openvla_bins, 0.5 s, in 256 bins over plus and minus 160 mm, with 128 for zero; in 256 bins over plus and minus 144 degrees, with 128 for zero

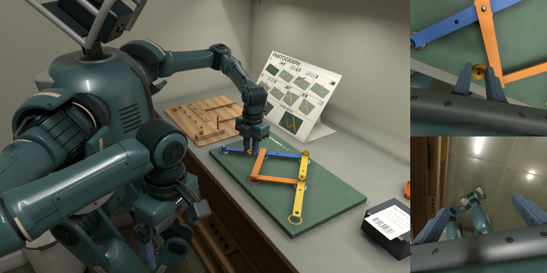R -60 188 553, 2 86 52, -58 43 -69, 110. L 157 51 1038, 3 85 52, 66 38 -65, 24. Base. Camera 676, -3 -86 -52

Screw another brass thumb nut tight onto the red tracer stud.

128 128 128 128 128 128 255 133 163 90 128 125 126 0 128 128 128
